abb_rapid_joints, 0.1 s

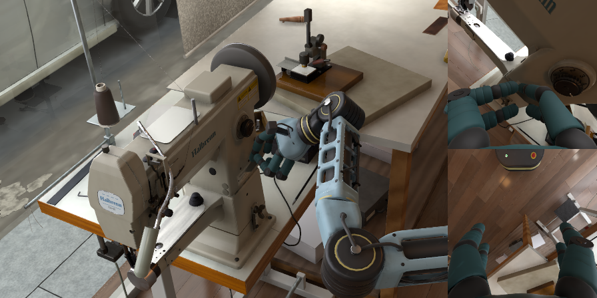R joints 114 1 -97 57 114 -98 -34, 513 21 1001, 0 0 -100, 0 100 0, 112, tips 19 -66 131, 19 66 131, -19 66 131, -19 -66 131. L joints 50 88 -31 113 43 -94 -161, 478 564 1030, 44 68 -59, 86 -13 50, 0, tips 1 0 132, 19 -13 106, -19 -13 105, -19 13 105. Torso joints 573. Camera -499 794 1782, 80 -14 -58, -24 -97 -10
T_ROB_R: MoveAbsJ [114.3,1.5,-97.3,57.4,114.0,-97.6,-34.0], vmax, fine, tool0;
T_ROB_R: g_MoveTo 111.7;
T_ROB_R: Set_thumb [18.6,-65.8,131.2];
T_ROB_R: Set_index [18.6,65.7,131.2];
T_ROB_R: Set_middle [-18.6,65.7,131.2];
T_ROB_R: Set_ring [-18.6,-65.7,131.2];
T_ROB_L: MoveAbsJ [50.2,88.0,-31.4,112.7,42.8,-94.0,-161.0], vmax, fine, tool0;
T_ROB_L: g_MoveTo 0.0;
T_ROB_L: Set_thumb [1.3,0.0,132.2];
T_ROB_L: Set_index [18.6,-12.9,105.7];
T_ROB_L: Set_middle [-18.6,-12.8,105.3];
T_ROB_L: Set_ring [-18.6,12.6,105.3];
Set_torso [573.4];

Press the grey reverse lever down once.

T_ROB_L: MoveAbsJ [47.7,90.8,-33.4,113.4,43.0,-90.0,-157.9], vmax, fine, tool0;
T_ROB_L: Set_thumb [1.5,0.2,133.0];
T_ROB_L: Set_index [18.6,-13.3,106.5];
T_ROB_L: Set_middle [-18.6,-13.1,105.7];
T_ROB_L: Set_ring [-18.6,13.0,105.9];
